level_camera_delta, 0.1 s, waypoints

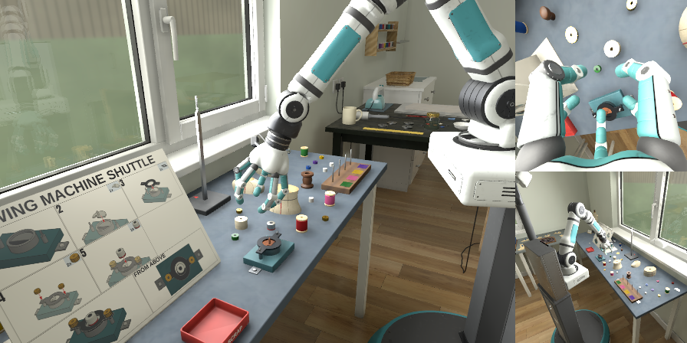R -21 391 852, -39 92 -1, 82 34 -47, 78, tips 0 -47 146, 45 -15 147, 28 38 147, -27 38 146, -44 -15 147. Base. Camera 506, -1 35 94, 100 3 0

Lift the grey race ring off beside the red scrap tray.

R514508463498502487501t500500500i500500500m500500500r500500500l500501500 B500500500
